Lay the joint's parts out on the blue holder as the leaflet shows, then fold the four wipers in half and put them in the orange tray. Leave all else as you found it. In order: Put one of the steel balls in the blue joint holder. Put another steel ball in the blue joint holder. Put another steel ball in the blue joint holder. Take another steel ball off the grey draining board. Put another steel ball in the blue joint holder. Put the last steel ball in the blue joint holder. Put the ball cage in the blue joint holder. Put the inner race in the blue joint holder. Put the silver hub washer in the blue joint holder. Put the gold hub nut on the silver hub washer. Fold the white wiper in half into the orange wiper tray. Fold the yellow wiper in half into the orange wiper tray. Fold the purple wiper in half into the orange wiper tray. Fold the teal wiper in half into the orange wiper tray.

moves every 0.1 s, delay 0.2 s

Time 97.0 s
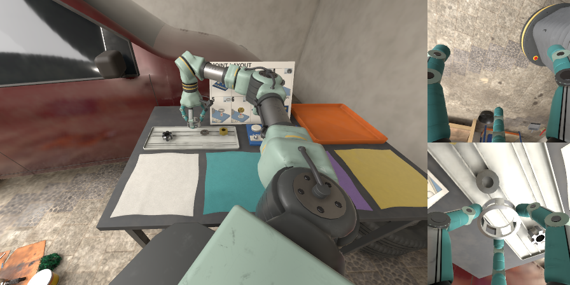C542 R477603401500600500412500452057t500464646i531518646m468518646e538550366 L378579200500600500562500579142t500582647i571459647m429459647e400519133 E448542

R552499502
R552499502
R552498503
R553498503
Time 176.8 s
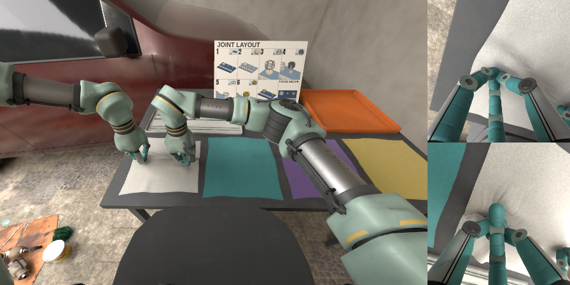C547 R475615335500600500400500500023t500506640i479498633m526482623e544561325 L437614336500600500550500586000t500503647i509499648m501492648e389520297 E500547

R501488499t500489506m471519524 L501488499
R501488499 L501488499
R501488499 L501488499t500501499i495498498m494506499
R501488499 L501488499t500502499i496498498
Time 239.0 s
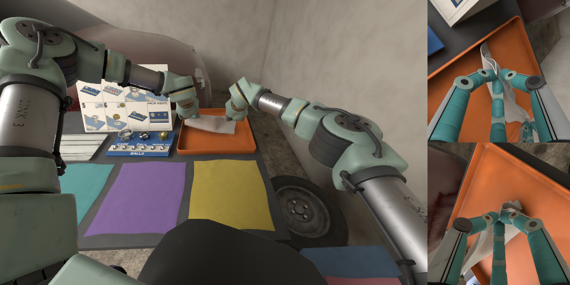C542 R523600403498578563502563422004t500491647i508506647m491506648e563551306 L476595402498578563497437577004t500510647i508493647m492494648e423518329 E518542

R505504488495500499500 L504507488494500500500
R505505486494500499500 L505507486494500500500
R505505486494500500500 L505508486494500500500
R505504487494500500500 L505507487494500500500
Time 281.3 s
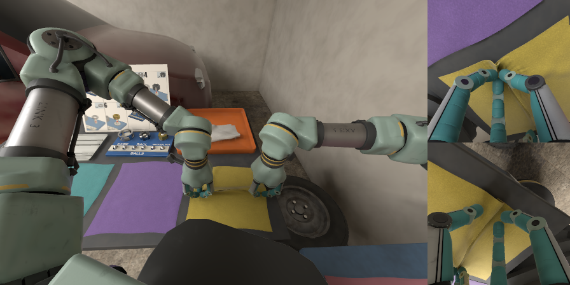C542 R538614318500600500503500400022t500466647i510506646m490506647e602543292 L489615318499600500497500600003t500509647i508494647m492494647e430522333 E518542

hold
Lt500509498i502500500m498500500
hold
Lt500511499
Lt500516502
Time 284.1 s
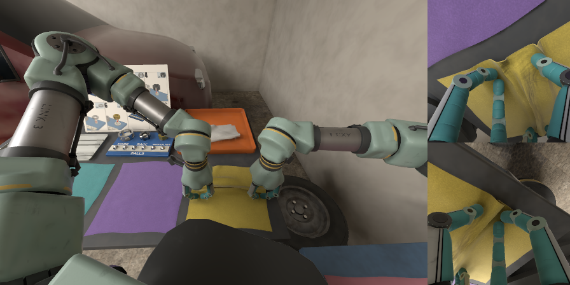C542 R538616315499600499503499400022t500466646i510506646m490506647e602545291 L489616315500600499497501600039t500560646i510495647m490494647e430523332 E518542

Rt500475501
Rt500475500
Rt500483500
Rt500486499
Rt500490500
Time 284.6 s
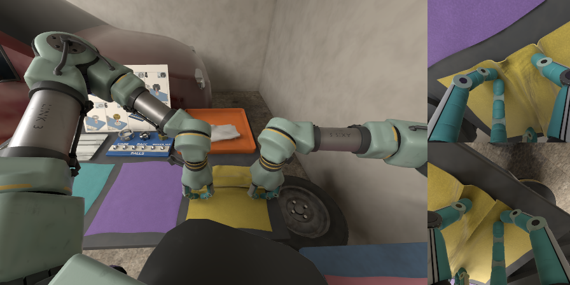C542 R538616315499600499503499400036t500445647i511505646m490505646e602545291 L489616315500600499497501600039t500560646i510495647m490494647e430523332 E518542

Rt500492500
Rt500493500
Rt500494500
hold
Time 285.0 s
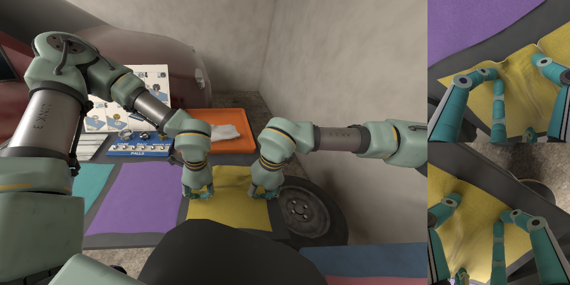C542 R538616315499600499503499400044t500433647i511506646m490505646e602545291 L489616315500600499497501600039t500560646i510495647m490494647e430523332 E518542

hold
hold
Rt500496499 Lt500508500
Lt500502502
Lt500502502
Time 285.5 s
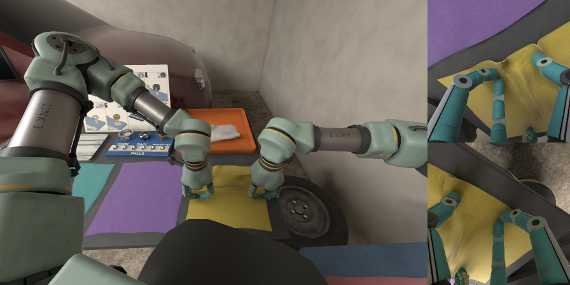C542 R538616315499600499503499400045t500432648i511505646m490505646e602545291 L489616315500600499497501600039t500560646i510495647m490494647e430523332 E518542

Lt500502502
Lt500505501
Lt500506501
Lt500508500
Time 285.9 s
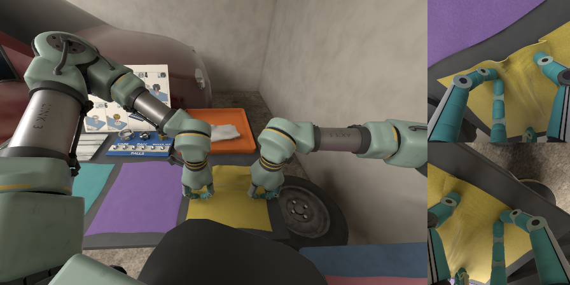C542 R538616315499600499503499400045t500432647i511505646m490505646e602545291 L489616315500600499497501600042t500563648i510495647m490494647e430522332 E518542

Lt500509499
Lt500510499
Lt500511499
Lt500511498
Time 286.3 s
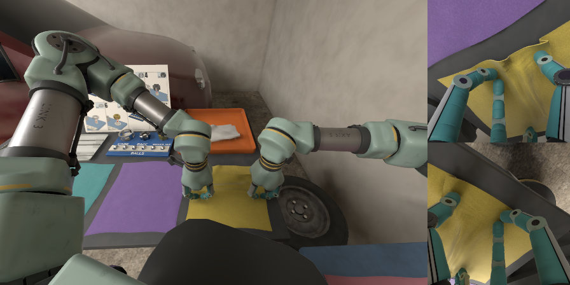C542 R538616315499600499503499400045t500431647i511505646m490505646e602545291 L489615315500600500497500600043t500565650i510495647m490494647e430522332 E518542

Lt500512498
Lt500514496
Lt500515496
Lt500512496
Lt500508497
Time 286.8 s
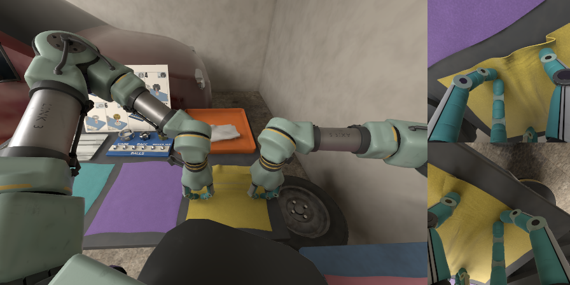C542 R538616315499600499503499400045t500431647i511505646m490505646e602545291 L489616315500600500497500600048t500572650i510494647m490494647e430522332 E518542

Lt500506498
Lt500503499
hold
R501501500 L500502500
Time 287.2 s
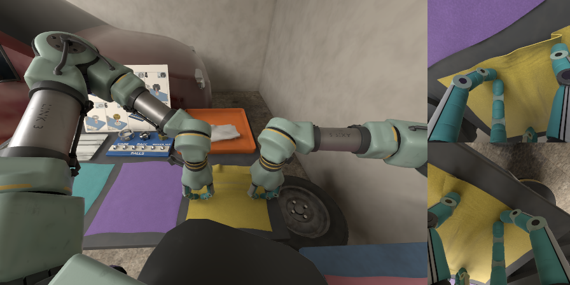C542 R538616315499600499503499400045t500431647i511505646m490505646e602545291 L489616315500600499497501600058t500587645i510494647m490493647e430523332 E518542

R501499500 L500500500
R500496500 L500497501
R500492501 L500494503499500499500
R500490502499501499500 L500491506
R500491502t500499500 L500492508
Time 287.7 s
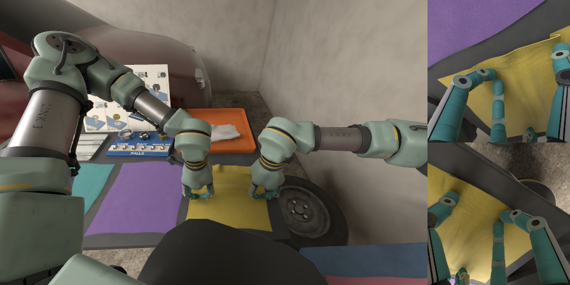C542 R538616318499600499503499400047t500429647i510506646m490505647e602546293 L489616318500600498497502600059t500588645i510494647m490493647e430523334 E518542

R500495501500500499500t500499500 L500495508
L500498506
hold
hold
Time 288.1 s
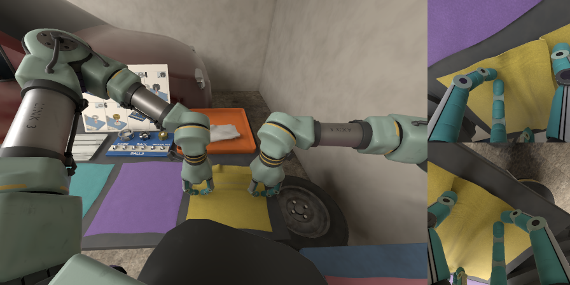C542 R538614318500600498502498400048t500427647i510506646m490505647e602544293 L489614320501600498497502600059t500588645i510494647m490494647e428522333 E518542

hold
Lt500497501
Lt500492503
Lt500475508
Lt500475507
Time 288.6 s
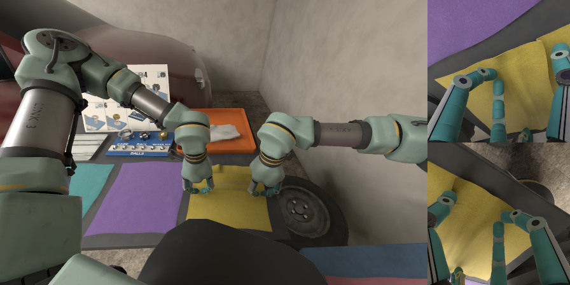C542 R538614318501600498503498400048t500427647i510506646m490505647e601544293 L489614321501600498497502600057t500586645i510494647m490494647e428522333 E518542

Lt500479504
Lt500486501
Lt500489499
Lt500489499
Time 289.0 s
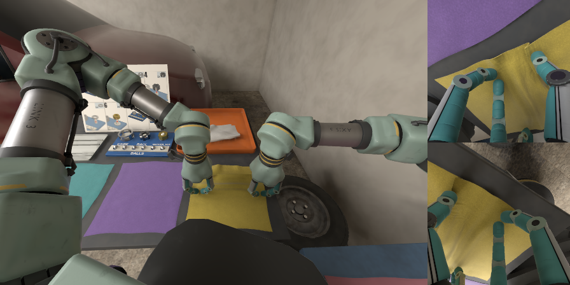C542 R538614318501600498503498400048t500427647i510506646m490505647e601544293 L489614321501600498497502600040t500560652i510494647m490494647e428522333 E518542

Lt500490498
Lt500490497
Lt500491497
Lt500491496
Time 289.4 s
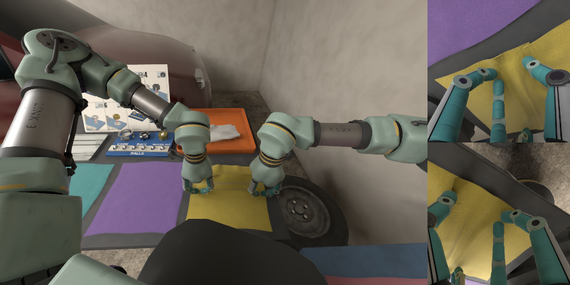C542 R538614318500600498503498400048t500427647i510506646m490505647e601544293 L489615321501600498497502600031t500546651i510494647m490494647e428522333 E518542

hold
hold
Rt500523502
Rt500530503
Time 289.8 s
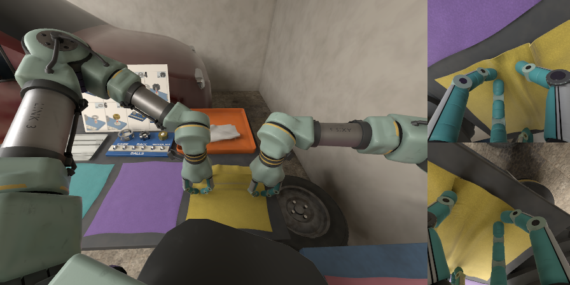C542 R538614318500600498503498400048t500427647i510506646m490505647e601544293 L489615321501600498497502600024t500536647i510494647m490494647e428522333 E518542

Rt500529501
Rt500519498
hold
hold
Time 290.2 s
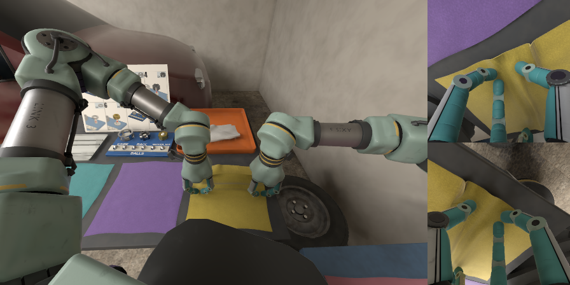C542 R538614318500600498503498400028t500457649i510506646m490505647e601544293 L489615321501600498497502600023t500535646i510494647m490494647e428522333 E518542

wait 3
R500502498 L501502500
R499505497 L502505501501501501500
R499507497500500501500 L502507501
R499507498 L502506501
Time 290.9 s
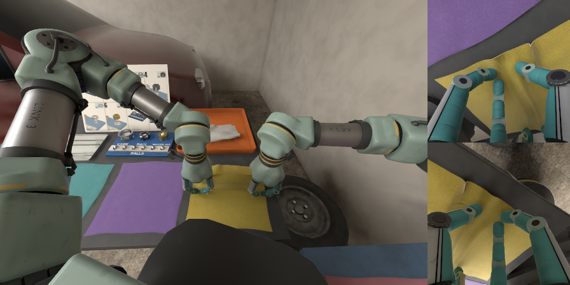C542 R538614318500600498503498400023t500464647i510506646m490505647e601544293 L489615321501600498497502600023t500535646i510494647m490494647e428522333 E518542

L501504500
hold
hold
Lt500490500
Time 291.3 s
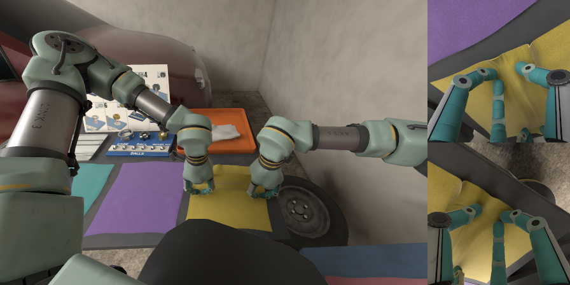C542 R537617318500600499503499400023t500464647i510506646m490506647e602546293 L489617322500600498498502600023t500535646i510494647m490493647e430523334 E518542

Lt500488500
hold
hold
Lt500493499
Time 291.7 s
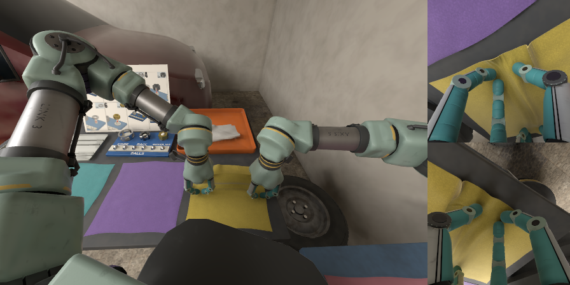C542 R537617318500600499503499400023t500464647i510506646m490506647e602546293 L490616323500600499498501600021t500530647i510493647m490493647e430523334 E518542

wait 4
Rt500513500
hold
hold
hold
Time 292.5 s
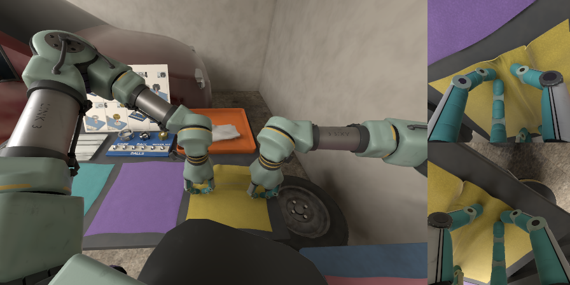C542 R537616318500600499503499400021t500467648i510506646m490506647e602546293 L490616323500600500498500600019t500528648i510493647m490493647e430523334 E518542

R501502496
hold
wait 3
R501497496
R501493496
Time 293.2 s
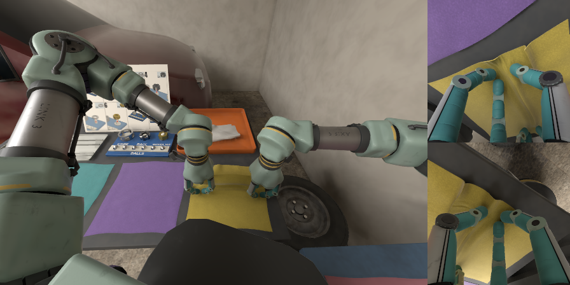C542 R537616318500600500503500400018t500473648i510506646m490506647e602546293 L490616322500600500498500600019t500528648i510493647m490493647e430523334 E518542

R500492497
hold
hold
hold
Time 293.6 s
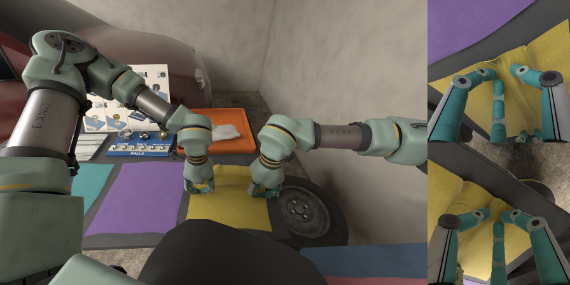C542 R537615318500600499503499400015t500477647i510506646m490506647e602545293 L490616322500600500498500600019t500528648i510493647m490494647e430523334 E518542

hold
Rt500485500
hold
hold
hold
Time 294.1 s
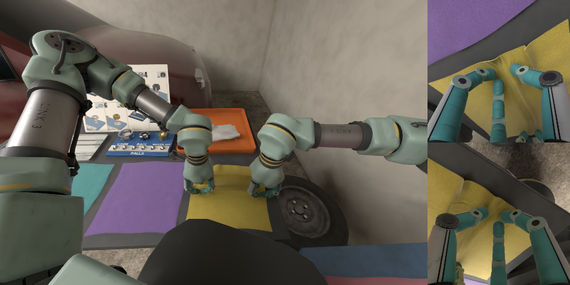C542 R537615318500600498503498400019t500470647i510506646m490506647e602544293 L490616322500600500498500600019t500528648i510493647m490494647e430523334 E518542

hold
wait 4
R501501504
R501503508501500499500
R501506508
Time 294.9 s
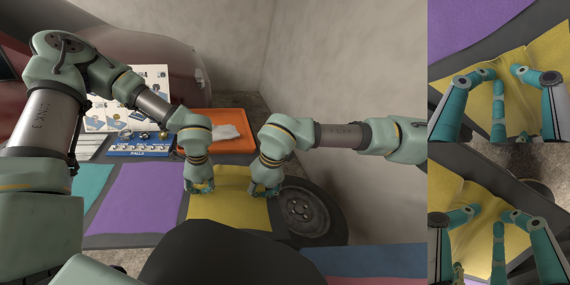C542 R537615318500600498503498400025t500462647i510506646m490506647e602544293 L490616322500600500498500600019t500528648i510493647m490494647e430523334 E518542

R500507504
hold
hold
hold
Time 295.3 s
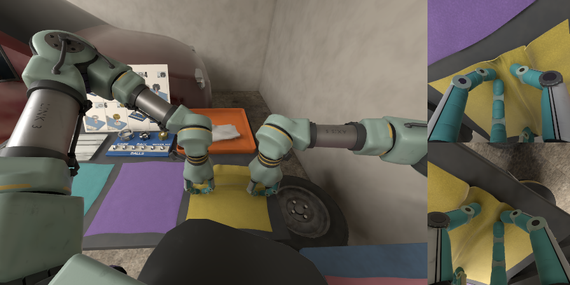C542 R537617320501600499503499400025t500462647i510506646m490506647e601545293 L490616322500600500498500600019t500527648i510493647m490494647e430523334 E518542

Rt500514501
hold
Rt500515500
Rt500514498
hold
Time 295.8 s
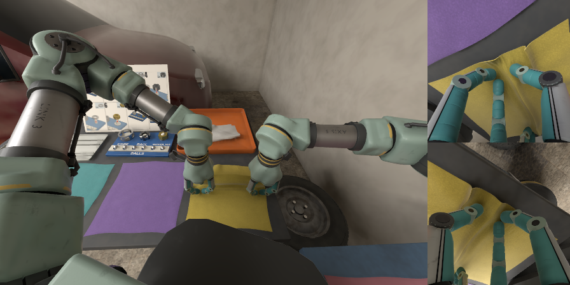C542 R537616321500600500503500400022t500467649i510506646m490506647e601545294 L490616323500600500498500600019t500527648i510493647m490494647e430523334 E518542

hold
hold
hold
hold
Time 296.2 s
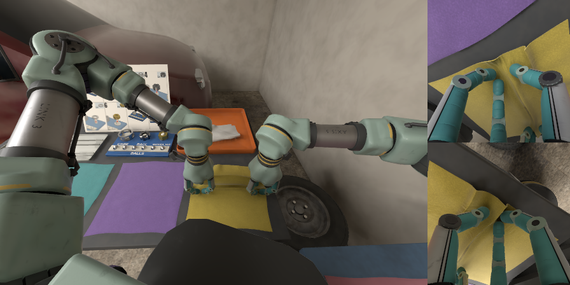C542 R537616321500600501503501400016t500476648i510506646m490506647e601545293 L490616322500600500498500600019t500527647i510493647m490494647e430523334 E518542

Lt500486499
hold
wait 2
Lt500493498
hold
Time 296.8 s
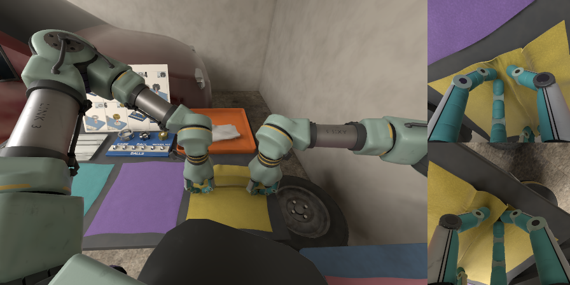C542 R537616321500600500503500400015t500477648i510506646m490506647e601545293 L490616323500600500498500600014t500521649i510494647m490494647e430523333 E518542

hold
hold
hold
L499498495
L499494495
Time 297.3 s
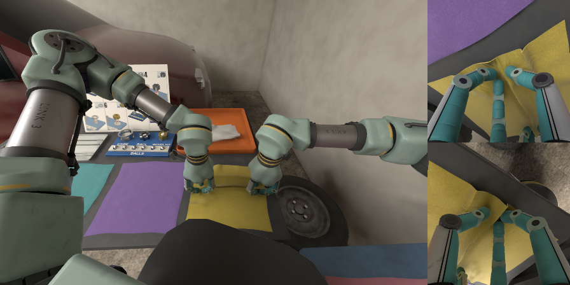C542 R537616321500600500503500400015t500477648i510506646m490506647e601545293 L490616323500600500498500600013t500520648i510494647m490494647e430523333 E518542

L500493496
hold
hold
hold
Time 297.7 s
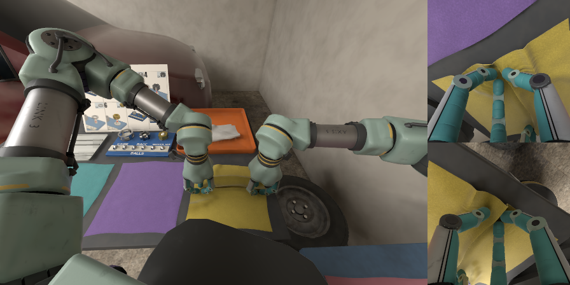C542 R537616321500600500503500400015t500477648i510506646m490506647e601545293 L490615322500600499498501600009t500514647i510494647m490494647e429522333 E518542

hold
L500499499t500512500
hold
Lt500513500
Lt500516500
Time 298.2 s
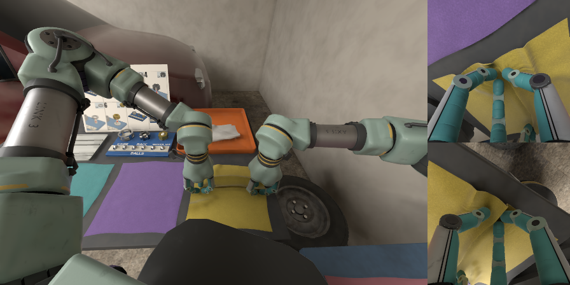C542 R537616321500600500503500400015t500477648i510506646m490506647e601545293 L490615322500600498498502600009t500514647i510494647m490494647e429522333 E518542

Lt500514500
hold
hold
hold
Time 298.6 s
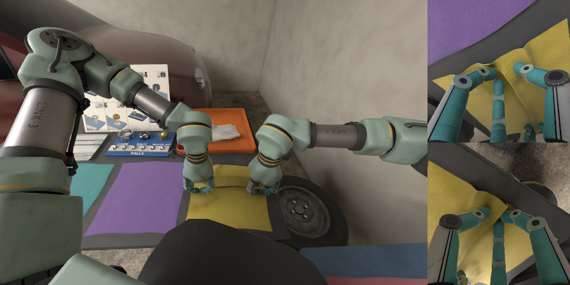C542 R537616321500600500503500400015t500477648i510506646m490506647e601545293 L490615322500600498498502600024t500536647i510494647m490494647e429522333 E518542

hold
L502500498501499500500
L503502496502499499500
L503504496
L502506497
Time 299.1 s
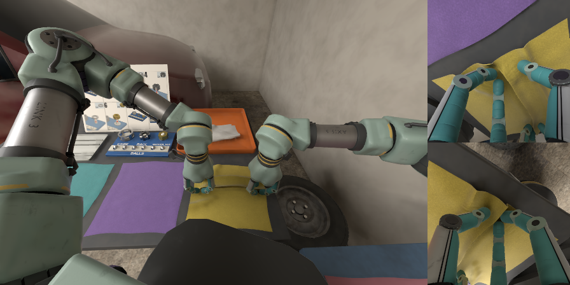C542 R537616321500600500503500400015t500477648i510506646m490506647e601545293 L490615322500600499498501600026t500540647i510494647m490494647e429522333 E518542

hold
hold
hold
Lt500490500
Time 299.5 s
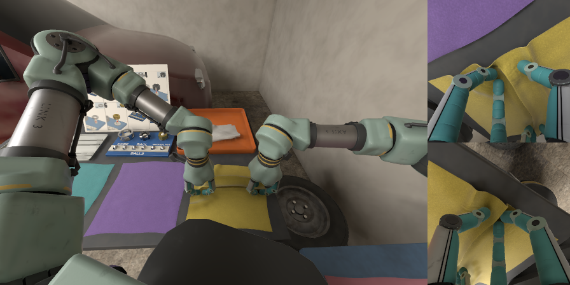C542 R537616321500600500503500400015t500477648i510506646m490506647e601545293 L490617321501600500497500600026t500540647i510495647m490494647e430523334 E518542

Lt500485501
Lt500485500
Lt500489500
hold
R501502496
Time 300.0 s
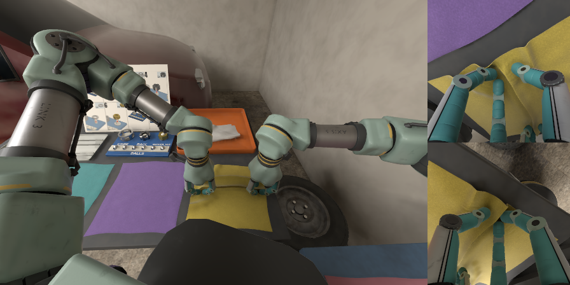C542 R537616321501600500503500400015t500477648i510506646m490506647e601545293 L490616322501600501497499600019t500529648i510494647m490494647e430523334 E518542

hold
L500502497499500501500
hold
hold
hold
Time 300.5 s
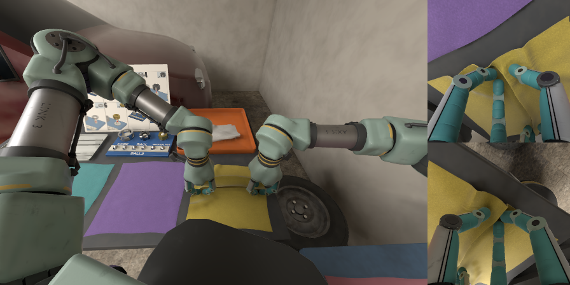C542 R537616321500600500503500400015t500477648i510506646m490506647e601545293 L490616322501600501497499600017t500526648i510494647m490494647e431523334 E518542

R501502496501500500500 L500501497502500500500e500508503
R501502496504500500500 L500501496504500500500e499511504
L500501497504500500500
Lt500498499
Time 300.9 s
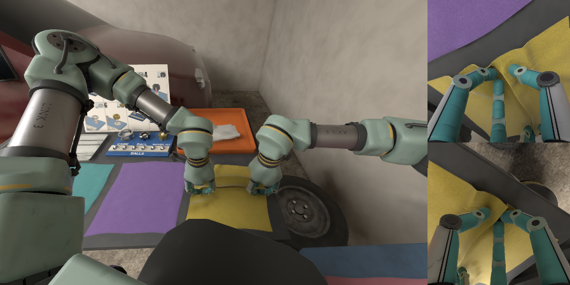C542 R537617321500600501503501400015t500477648i510506646m490506647e601545293 L490616322500600503497497600016t500524648i510494647m490494647e431523334 E518542

Lm500499500
R501501498500500500500
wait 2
Lt500490500
hold
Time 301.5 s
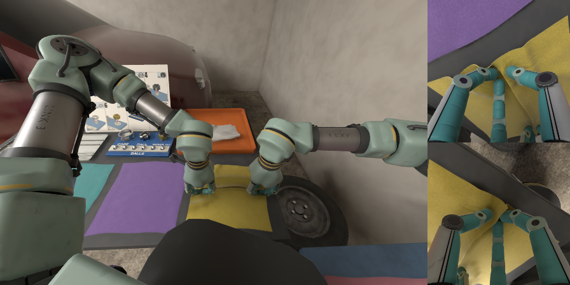C542 R537617320500600504503504400012t500481647i510505646m490504646e602546293 L490617321500600505497495600013t500521647i510495646m490495647e431525335 E518542

hold
hold
hold
hold
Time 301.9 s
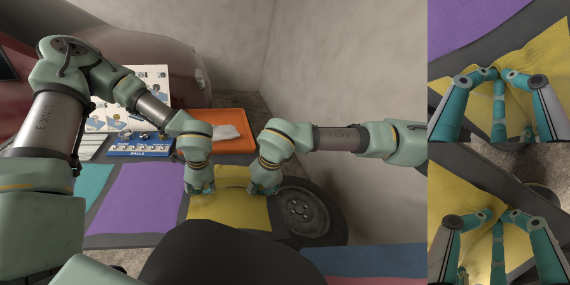C542 R537617320500600504503504400012t500481647i510505646m490504646e602546293 L490617321500600505497495600007t500512647i510495646m490495647e431525335 E518542

hold
hold
hold
Rt500507500
hold
Rt500506500
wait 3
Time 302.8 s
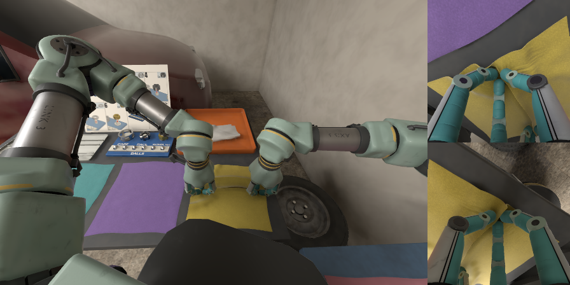C542 R537617320500600504503504400008t500486647i510505646m490504646e602546293 L490617321500600505497495600007t500511647i510495646m490495647e431525335 E518542

hold
hold
hold
Lt500493498i497501500m504501500
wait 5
